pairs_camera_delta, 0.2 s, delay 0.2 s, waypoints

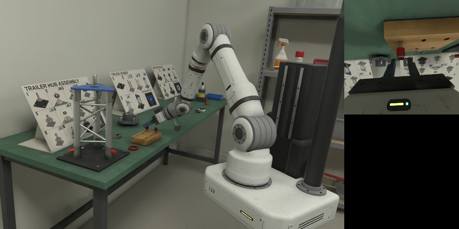R -126 50 1422, -80 42 44, -38 22 -90, 32. Base. Camera 490, 7 -96 -26

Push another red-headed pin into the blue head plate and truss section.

position x=+0 y=+6 z=+2 rotation rx=-0.2 ry=-0.2 rz=-0.1 grip=-32 | base forward=+0 left=+0 turn_left=+0.0
